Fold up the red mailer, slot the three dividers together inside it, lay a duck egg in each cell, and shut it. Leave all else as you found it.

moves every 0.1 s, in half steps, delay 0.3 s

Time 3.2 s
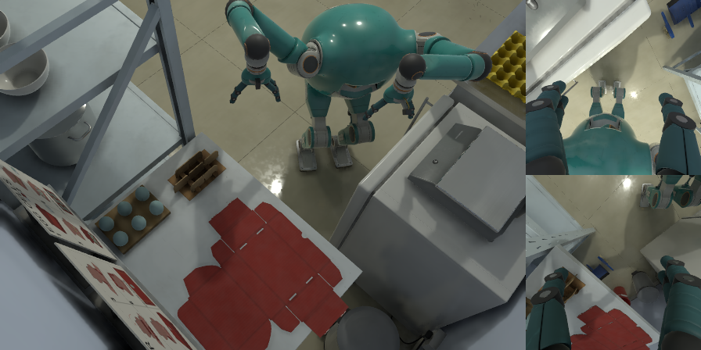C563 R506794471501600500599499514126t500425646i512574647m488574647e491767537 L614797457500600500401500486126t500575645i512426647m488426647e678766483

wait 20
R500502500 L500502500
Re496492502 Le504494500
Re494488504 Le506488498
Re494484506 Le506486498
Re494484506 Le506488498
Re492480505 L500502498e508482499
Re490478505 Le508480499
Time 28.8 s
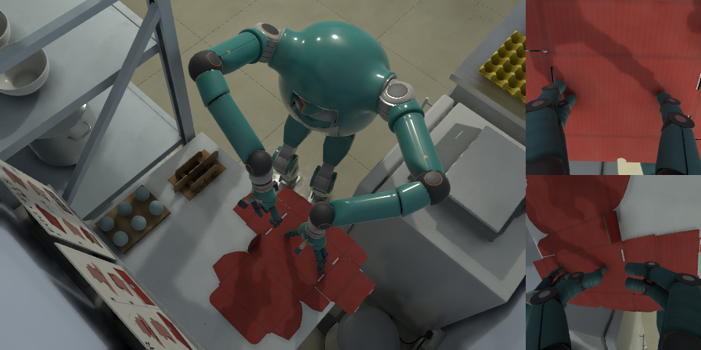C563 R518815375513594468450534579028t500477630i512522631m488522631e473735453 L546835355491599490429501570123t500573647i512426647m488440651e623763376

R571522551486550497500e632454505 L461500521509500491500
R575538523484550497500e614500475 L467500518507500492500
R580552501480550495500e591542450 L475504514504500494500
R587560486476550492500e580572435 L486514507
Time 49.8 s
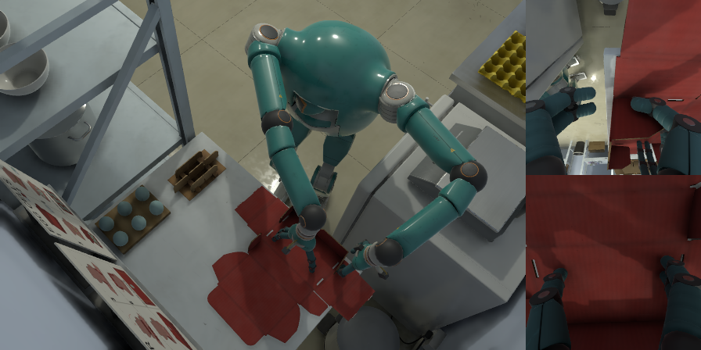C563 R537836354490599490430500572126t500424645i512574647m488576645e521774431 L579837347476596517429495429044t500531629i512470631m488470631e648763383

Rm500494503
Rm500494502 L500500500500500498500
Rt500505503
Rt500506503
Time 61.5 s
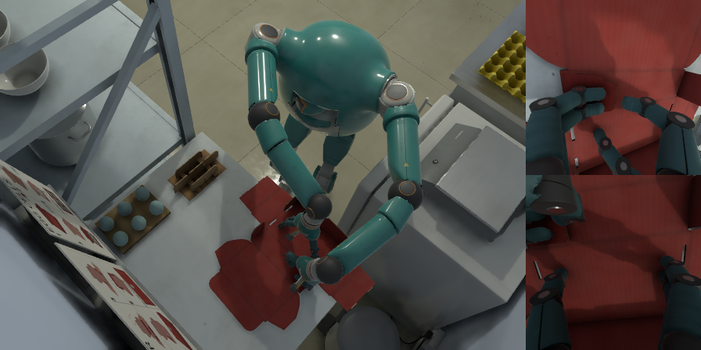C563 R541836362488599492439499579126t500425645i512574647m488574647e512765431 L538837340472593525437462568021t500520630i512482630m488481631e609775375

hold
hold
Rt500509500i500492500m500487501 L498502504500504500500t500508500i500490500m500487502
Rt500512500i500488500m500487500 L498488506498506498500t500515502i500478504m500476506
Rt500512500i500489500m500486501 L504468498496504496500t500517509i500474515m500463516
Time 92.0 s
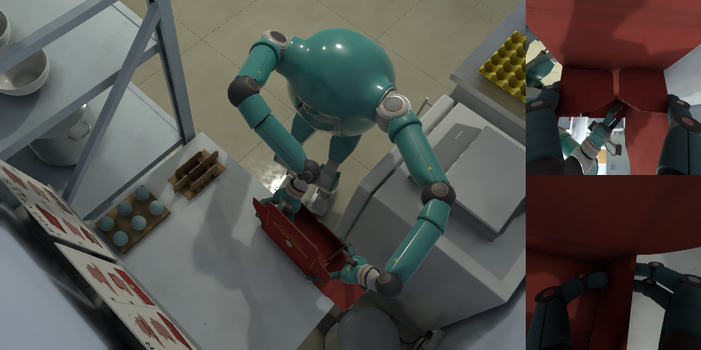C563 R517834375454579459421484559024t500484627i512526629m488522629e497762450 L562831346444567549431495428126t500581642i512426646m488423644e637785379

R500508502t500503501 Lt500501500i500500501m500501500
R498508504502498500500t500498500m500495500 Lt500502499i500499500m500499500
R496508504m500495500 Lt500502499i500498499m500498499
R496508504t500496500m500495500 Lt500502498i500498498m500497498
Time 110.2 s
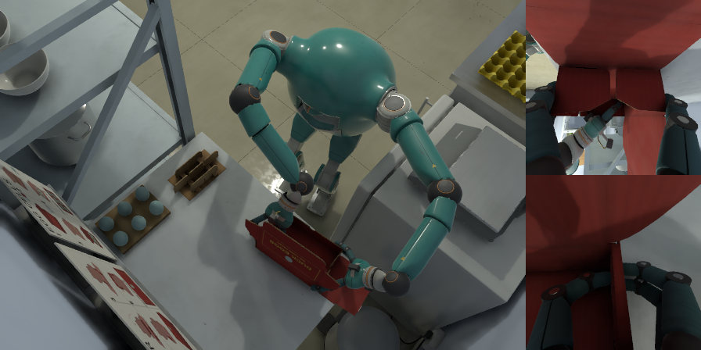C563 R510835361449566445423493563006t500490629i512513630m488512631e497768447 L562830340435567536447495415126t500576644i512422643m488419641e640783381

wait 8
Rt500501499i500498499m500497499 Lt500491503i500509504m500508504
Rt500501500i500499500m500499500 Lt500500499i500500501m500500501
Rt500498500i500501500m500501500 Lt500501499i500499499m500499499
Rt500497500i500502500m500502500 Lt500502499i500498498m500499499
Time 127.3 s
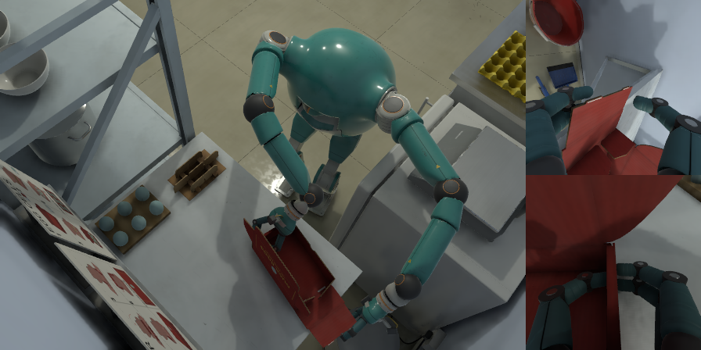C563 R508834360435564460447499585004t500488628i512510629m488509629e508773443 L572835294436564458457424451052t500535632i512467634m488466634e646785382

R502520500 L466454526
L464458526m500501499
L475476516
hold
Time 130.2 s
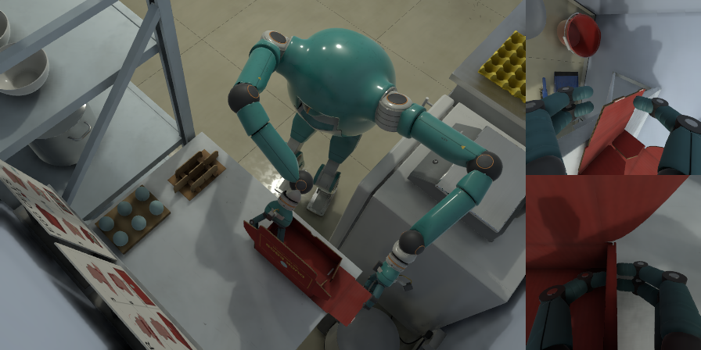C563 R509834361449564442424498565004t500488629i512510630m488509630e496766448 L591840318452564441473425440051t500535632i512467634m488466633e671776400

L500500500500500500500
hold
Ri500493497m500492496
Rt500505497i500497499m500496498 L500502500
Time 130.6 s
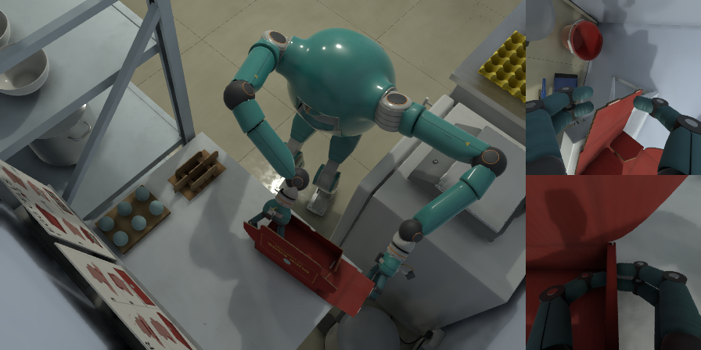C563 R509834362453564439420499560004t500488629i512510630m488509630e493765449 L594840323455564438477425438051t500535632i512467634m488466633e675777403

Rt500499500i500499500m500499500
Rt500498500i500502500m500502500
Rt500497500i500503500m500503500
Rt500497500i500504500m500504500
Rt500494500i500506500m500507500
R500500500t500496500
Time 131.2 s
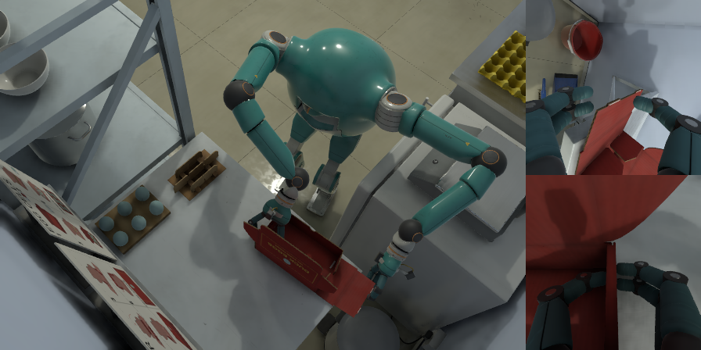C563 R509834362453564439420499560008t500486629i512511630m488510630e493765449 L594840323455564438477425438051t500535632i512467634m488466633e675777403

hold
hold
Ri500501500
hold
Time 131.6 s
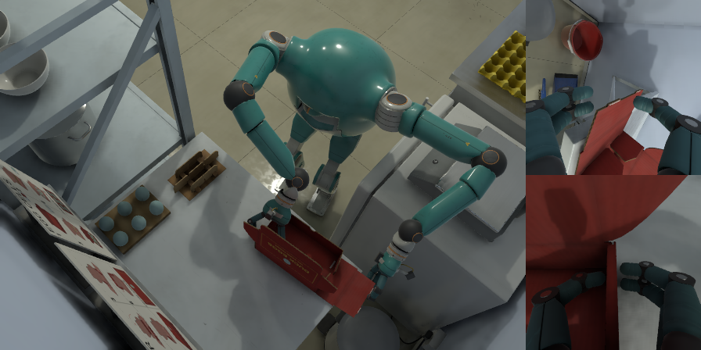C563 R509834362453564439420499560019t500481629i512517630m488517630e493766449 L594840323455564438477425438051t500535632i512467634m488466633e675777403

hold
R502498502
R506494506502500498500e502488504
R507492509511500491500
R507492511521500483500
R507496511527500480500
R509496513532500478500
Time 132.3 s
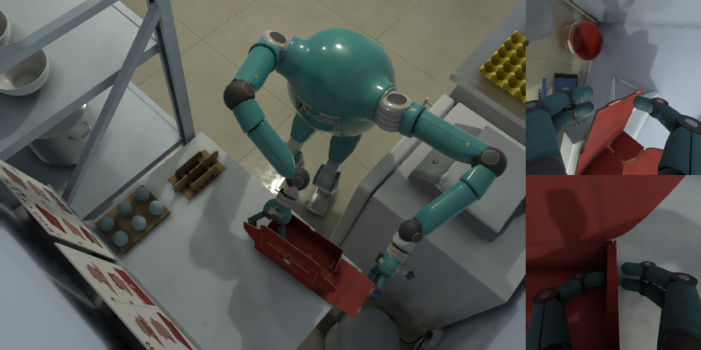C563 R510834362454565440420499560020t500480629i512518630m488518630e494765449 L594840323455564438477425438051t500535632i512467634m488466633e675777403

R509496513532500476500
R507496513532500478500
R505496508523500483500
hold
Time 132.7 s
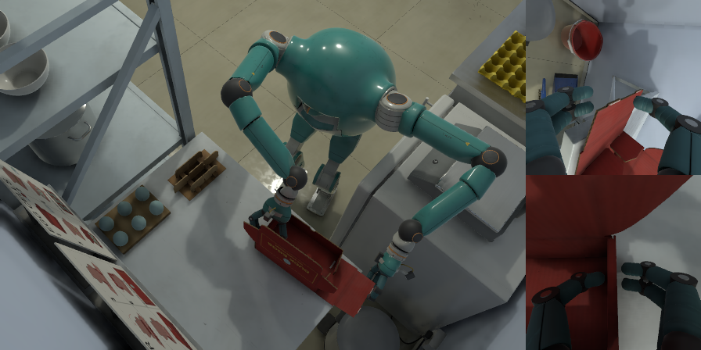C563 R512833365465581454420500560020t500480629i512518630m488518630e491764450 L594840323455564438477425438051t500535632i512467634m488466633e674776403

hold
hold
Rt500495500i500505500m500505500
Rt500487501i500514500m500514500
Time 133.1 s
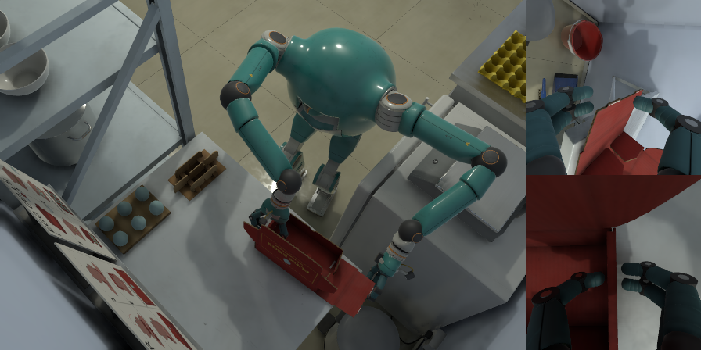C563 R514832367476591467420500560020t500480629i512518630m488518630e491767450 L594840323455564438477425438051t500535632i512467634m488466633e674776403

R500500500t500483507i500521511m500521511
Rt500479514i500525516m500526516
Rt500473514i500527513m500527513
Rt500473509i500522506m500522506
Rt500473503i500526501m500525501
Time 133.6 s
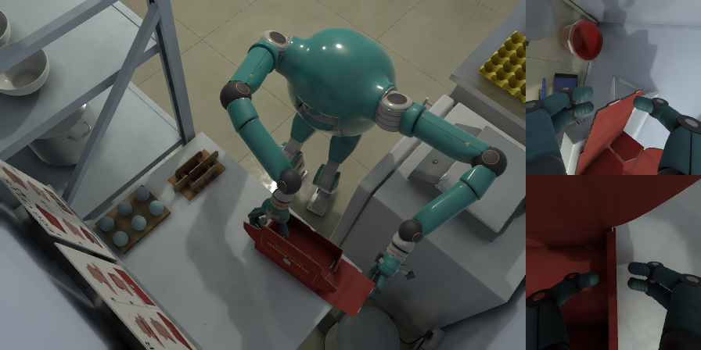C563 R514832367476591467420500560043t500470632i512530634m488530633e491767450 L594840323455564438477425438051t500535632i512467634m488466633e674776403

Rt500482500i500518500m500518500
Rt500488499i500512499m500512499
Rm500504500
Rt500498500i500501500
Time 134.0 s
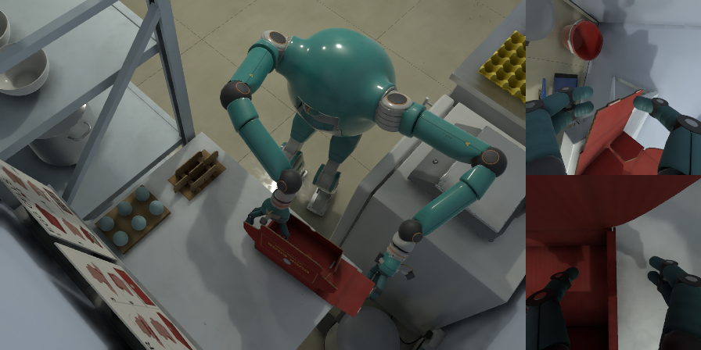C563 R514832367476591467420500560109t500437646i512562647m488562647e491767450 L594840323455564438477425438051t500535632i512467634m488466633e674776403

R504500502502502498500
R517494509512504497500
R535492514522504497500
R542502509522504497500
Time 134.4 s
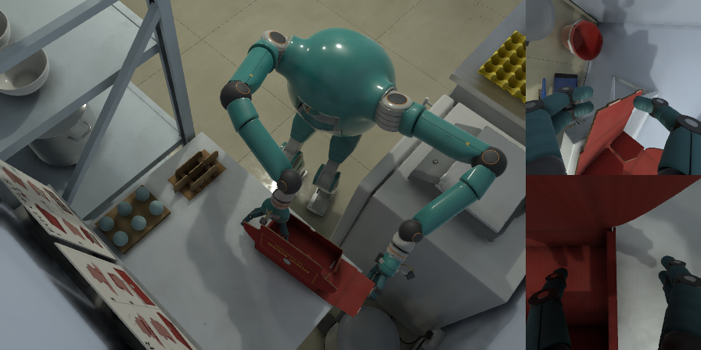C563 R514832367476591467420500560126t500425645i512574646m488574646e491767450 L594840323455564438477425438051t500535632i512467634m488466633e674776403

R534518500514502497500
R516524497506500498500
R506522496
R502520498
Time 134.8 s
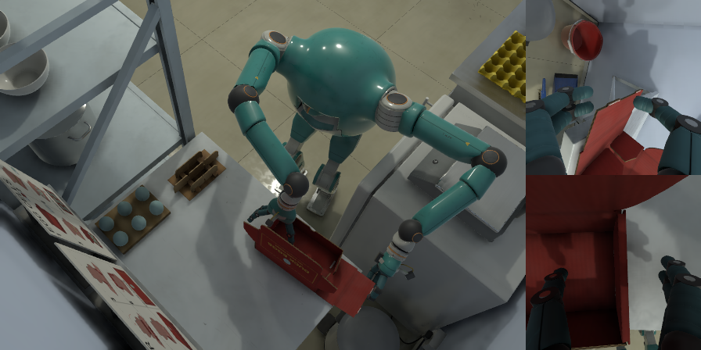C563 R520831370477595479421494561126t500425645i512574646m488574647e498768447 L594840323455564438477425438051t500535632i512467634m488466633e674776403

R502522500
hold
hold
R502518500506500504500t500502501
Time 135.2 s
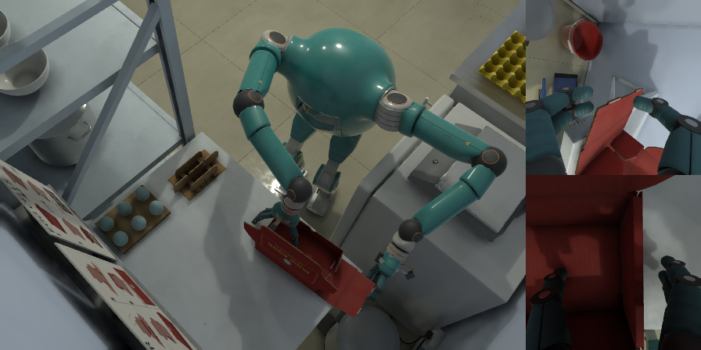C563 R522835369479596481421495562126t500424645i512574646m488574647e500771445 L594840323455564438477425438051t500535632i512467634m488466633e674776403

hold
L500500496
L495498488500502500500
L489494479500504500500
L491482481500504500500
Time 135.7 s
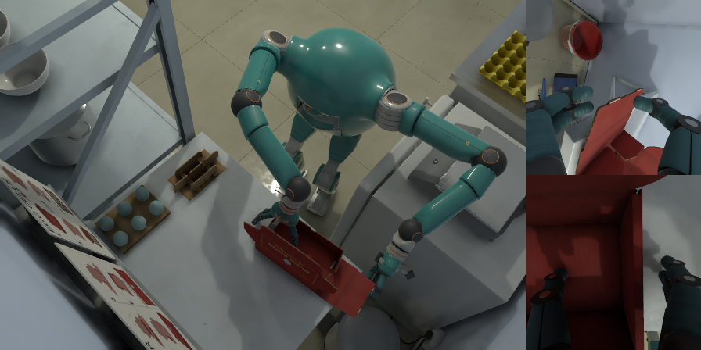C563 R522835369480596480421497562126t500424645i512574646m488574647e499771445 L594840323455564438477425438051t500535632i512467634m488466633e674776403

L495468492
L494456500
L488448503
L478446507
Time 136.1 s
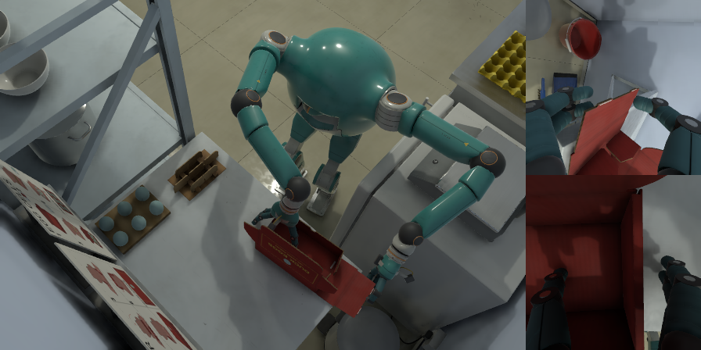C563 R522835369480596480421497562126t500425645i512574646m488574647e499771446 L592838320454564439476424439051t500535632i512467634m488466633e673776402

L467446510m500499500
L459452513
L451458513
Rt500502500 L447468515m500501501
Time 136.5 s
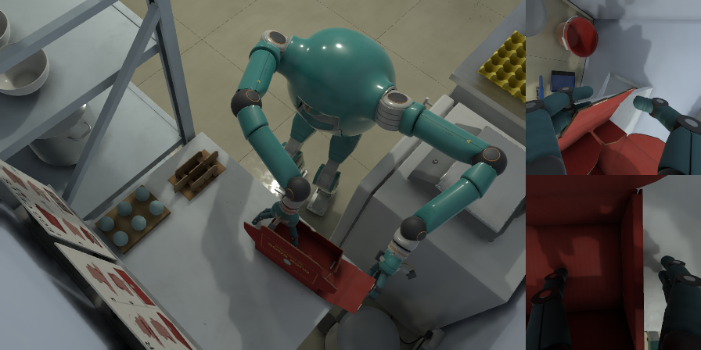C563 R522835369480596480421497562126t500425645i512574646m488574647e499771446 L589827321454564439476424439051t500535632i512467634m488466633e674775403

L447478515
L449494513500502498500m500502500
Rt500502501 L449508511496506494500m500502500
L449518507487518483500e461484477
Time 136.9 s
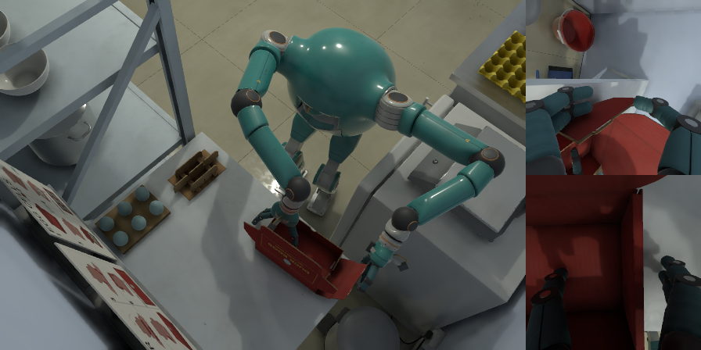C563 R522835369480596480421497562126t500425645i512574646m488574647e499771445 L580818325454564439475424439052t500535632i512467634m488465633e670773400

L452524505478530472500
L456524505470538462500m500501500
Rt500503502 L462524505467542456500
L463518508467544456500
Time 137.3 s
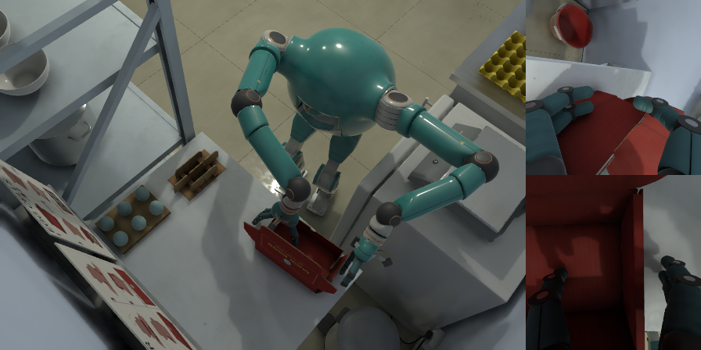C563 R523835369480596480421497562126t500425645i512574646m488574647e499771445 L569818327454565439467424444051t500535632i512467634m488466634e663770395

L467516508469544458500m500499500
L474516506471546456500t500501500e473488490
L476514506473546456500e470484492
L476514504475544456500e468482492
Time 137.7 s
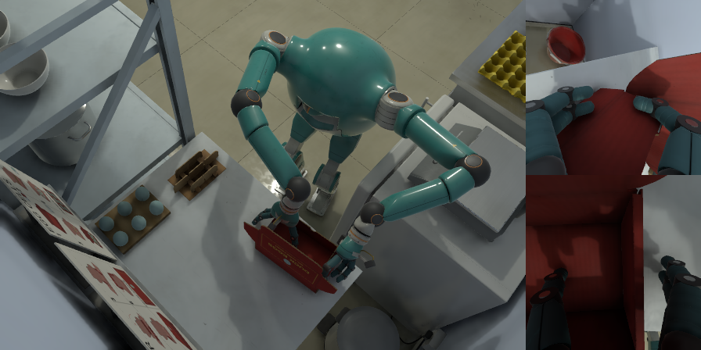C563 R523835369480596480421497562126t500425646i512574646m488574647e499771445 L560822329454564438432430478051t500535632i512467634m488467634e655768391

L478516501479540457500e471490490
L482516499483538461500t500501501e475498490
L486516499486534465500e478498493
L492510497493520480500m500502499
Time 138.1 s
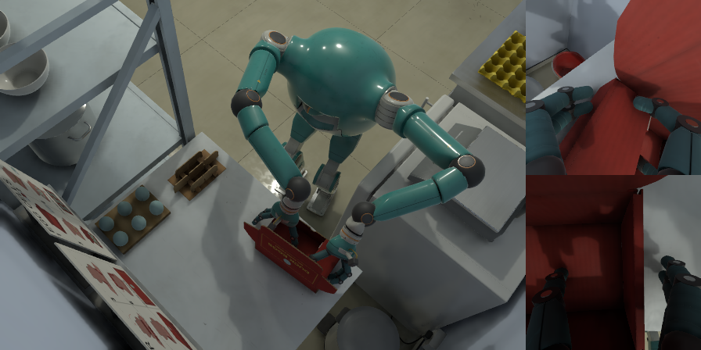C563 R523835369480596480421497562126t500425646i512574646m488574647e499771445 L555825331455566440412456518052t500535632i512467634m488465634e649765389

Rt500502500
Lm500503500
L498502498500500500500m500503500
L498502498500502498500t500496498i500503497
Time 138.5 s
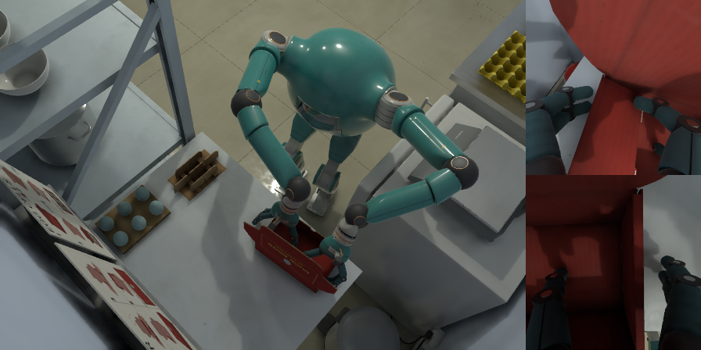C563 R523835369480596480421497562126t500425646i512574646m488574647e499771446 L552827331458571443411480542053t500535632i512467634m488464633e645764388

L496508496497510490500t500495497i500504497m500502500
L494512494495518482500i500504498
L496514494493522478500i500503499
Rt500502502 L497514492491524479500i500501500
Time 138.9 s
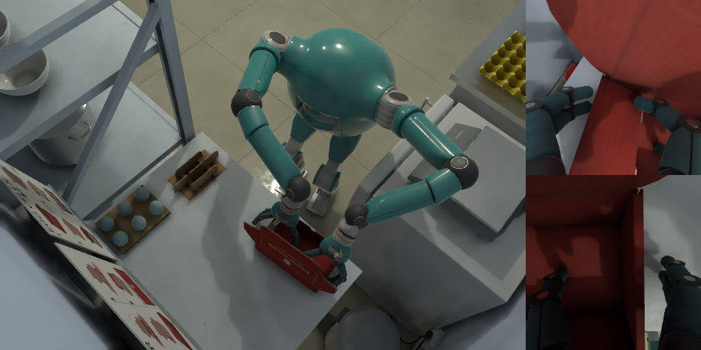C563 R523835369480596480421497562126t500425645i512574646m488574647e499771445 L552827331457571444412481543052t500535632i512467633m488464633e645764388

L497516492491524479500t500498500
L499518490491524479500t500499501i500503499m500503499
L501518490493522482500t500491498i500511496m500511497
L501516490495518484500t500484495i500517494m500517495
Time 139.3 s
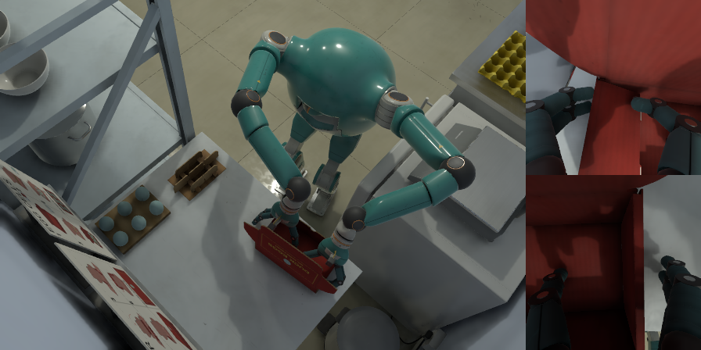C563 R523835369480596480421497562126t500425645i512574646m488574647e499771445 L552829330459574446418496557047t500531629i512469631m488466633e642763387

L501516492497514488500t500482493i500518494m500517494
Rt500502500 L498518494497512490500t500485493i500518495m500514493
L496520498499512490500t500489495i500520495m500512493
L496518500501510492500t500492497i500519495m500510495e494512494
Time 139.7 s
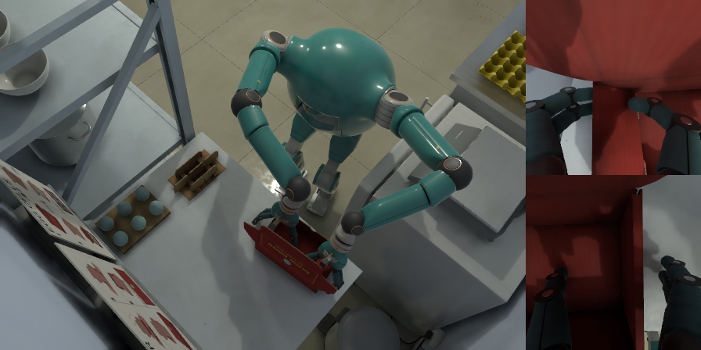C563 R523835369480596480421497562126t500425646i512574646m488574647e499771445 L552832329461576448428510569034t500524628i512473629m488475631e640763386

L498522500501508492500m500510496e496512494
L498526498e496512494
R500518500 L500530498t500489496i500521493m500512495e494508496
L502532496502504496500
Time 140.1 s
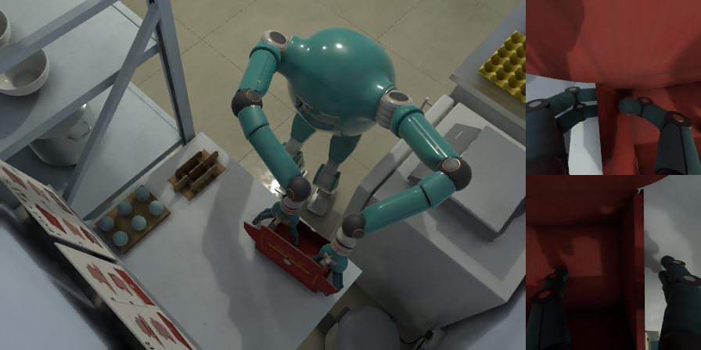C563 R523835369480596480421497562126t500425645i512574646m488574647e499771445 L553833327462578450434515573019t500515624i512476628m488481628e640764386

L502534496
L504538494
L506540494502502496500
L508542495502500496500
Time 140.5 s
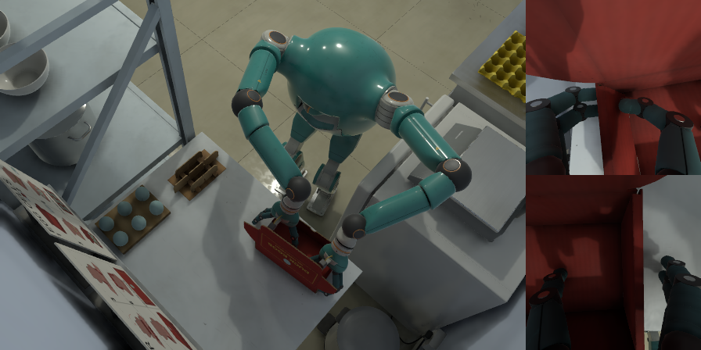C563 R523835369480596480422497562126t500424645i512574646m488574647e499772445 L553833327462578450435516574019t500515624i512476629m488482628e640765386

Rt500504502 L508542495504498496500
hold
L511544493504498496500
L511544493504498498500
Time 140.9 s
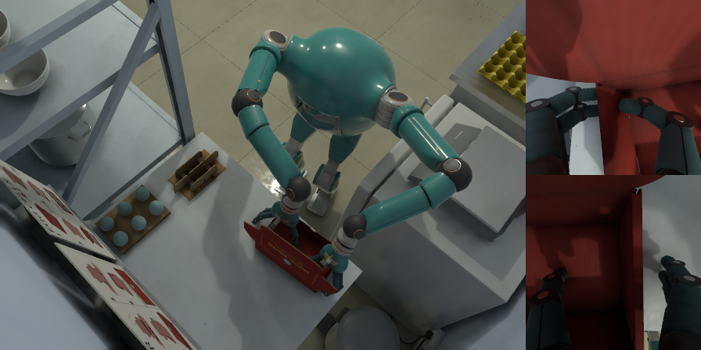C563 R522835369480596480422497562126t500424645i512574646m488574647e499772445 L553833327461577449434515574019t500515624i512477629m488482628e640765386

Rt500505502
L510542495504500494500
L510542495504500494500
hold
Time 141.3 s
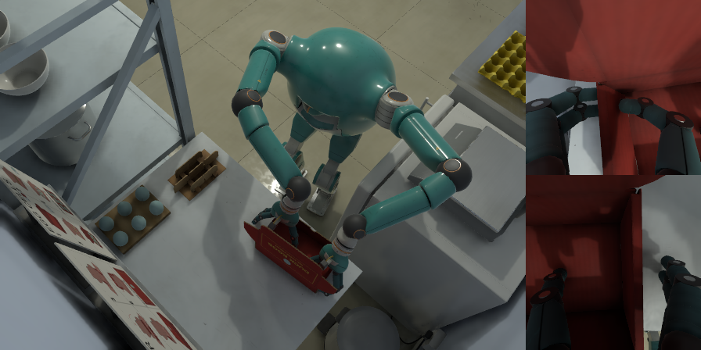C563 R522835369480596480422497562126t500424645i512574646m488574647e499772445 L553833327461577449433514573019t500515624i512477629m488482628e640765386

Rt500505502 L511542493502502494500
L511544491499512486500
Rt500506502 L511544491495524478500
L511544489494528476500
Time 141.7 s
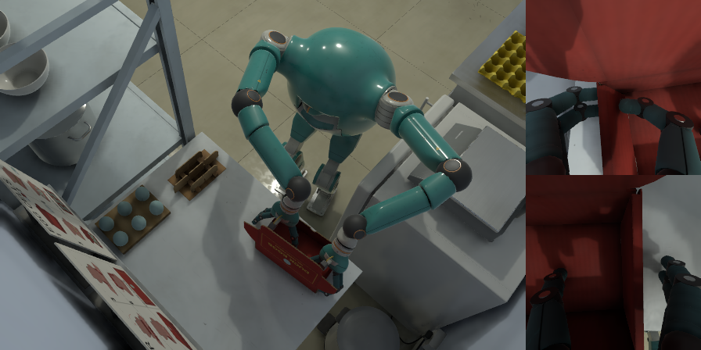C563 R523835369480596480422497562126t500424645i512574646m488574647e499772445 L553833327461577450433513573019t500515624i512477629m488482628e640765386

L511546487493526478500
L513546489499510488500
Rt500507503 L513546491506492498500
L512544495510480507500
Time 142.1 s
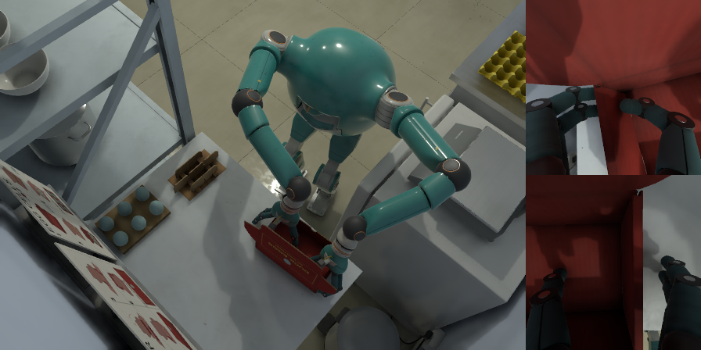C563 R523835369480596480422497562126t500424645i512574646m488574647e499772445 L553833327462579452443521580021t500517624i512476631m488483628e639765386

Rt500508503 L512542497507478513500
L512542497505486508500
Rt500509503
hold
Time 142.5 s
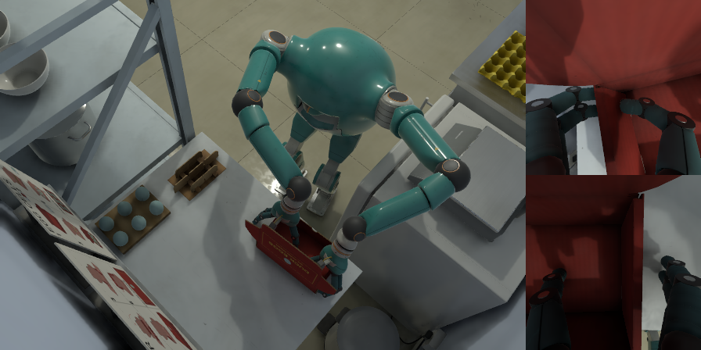C563 R523835369480596480421497562126t500423645i512574646m488574647e499772445 L553833327462579452440519577020t500517623i512477630m488482628e639766385

hold
L511540493499508488500
Rt500509504 L511540493495520480500e488502495
L511540489494526476500e486500495
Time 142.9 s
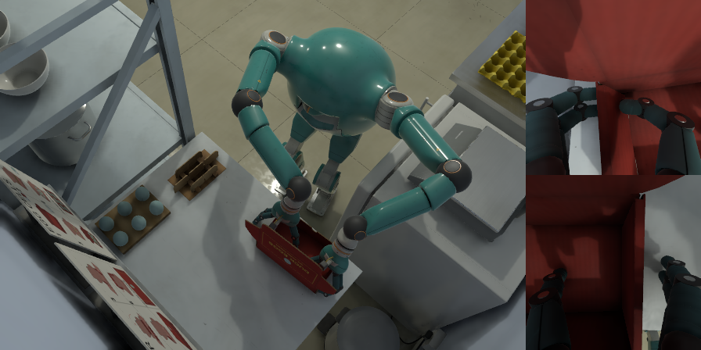C563 R523835369480596480421497561126t500424645i512574646m488574647e499772445 L553833327461577450434514574019t500516623i512478631m488482628e641766385

L513542489493524478500e488502495
L513542489499508488500
L513542493506492500500
Rt500510503 L512540495507480511500
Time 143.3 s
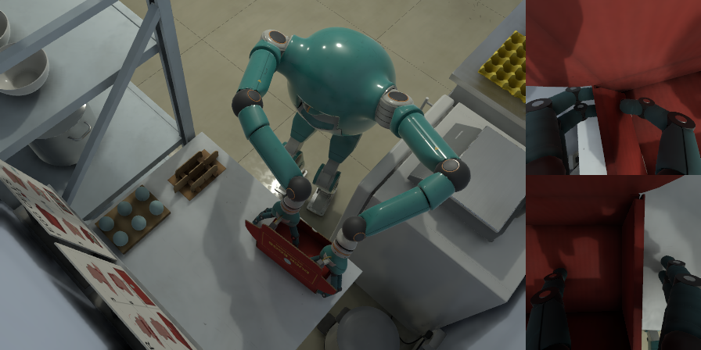C563 R523835369480596480421497562126t500424645i512574646m488574647e499771445 L553833327463580452446523581021t500517623i512475631m488482629e639765385

L512540497507478514500
L512538497505484508500
Rt500510504
hold
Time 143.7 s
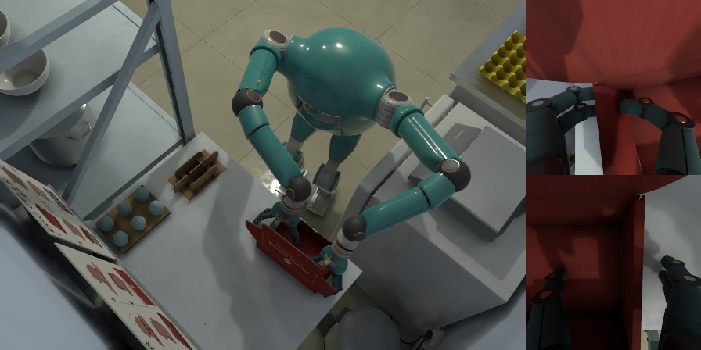C563 R523835369480596480421497561126t500424645i512574646m488574647e499771445 L553834327462578451438517576020t500516623i512477631m488482629e639765385

hold
Lt500494499i500511496m500506497
Rt500510504 Lt500501500i500501500m500501500
Lt500502500i500499500m500499500
Lt500502501i500498500m500498500
hold
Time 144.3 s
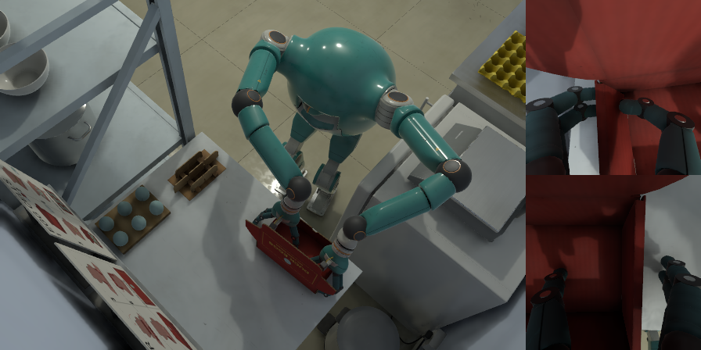C563 R523835369480596480421497561126t500424645i512574646m488574647e499771445 L553834327461578450434514574019t500516623i512478631m488482629e640766386

Rt500510503
L507514492500500496500
L507514492503504492500t500497500
L507514492505504492500
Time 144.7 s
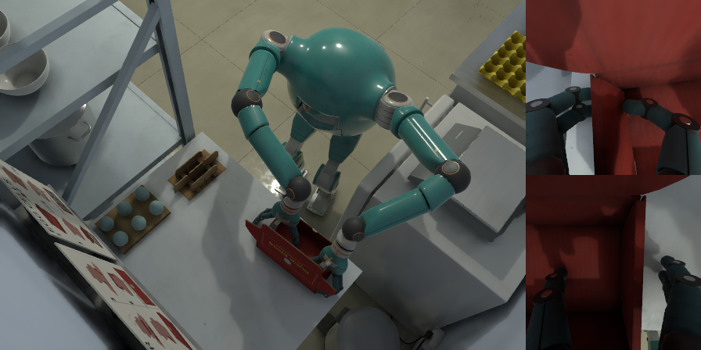C563 R523835369481596480421497561126t500424646i512574646m488574647e499771445 L553837327462578451434514574025t500520623i512475631m488480629e640766385

L507514492t500496500i500501500
hold
Lt500496500
hold
